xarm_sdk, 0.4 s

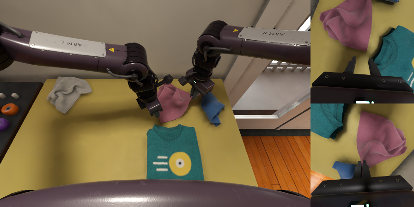R 523 -172 887, 0 0 -100, 82 57 0, 3. L 447 1 887, 9 -19 -98, -91 -41 0, 37. Base. Head 0 56. Camera 128 -1 1418, 55 0 -83, 0 -100 0
right.set_servo_cartesian([523.0, -171.9, 886.7, 179.8, 0.2, 124.8])
right.set_gripper_position(22)
left.set_servo_cartesian([447.2, 0.7, 886.6, -179.9, -12.0, -66.1])
left.set_gripper_position(290)
base.move(0.0, 0.0, 0.0)
head.move(0.0, 56.1)

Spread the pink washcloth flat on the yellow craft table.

right.set_servo_cartesian([523.1, -172.0, 886.6, 179.8, 0.1, 124.7])
right.set_gripper_position(0)
left.set_servo_cartesian([450.2, -15.5, 868.2, -179.9, -9.6, -67.4])
base.move(-0.1, 0.0, 0.0)
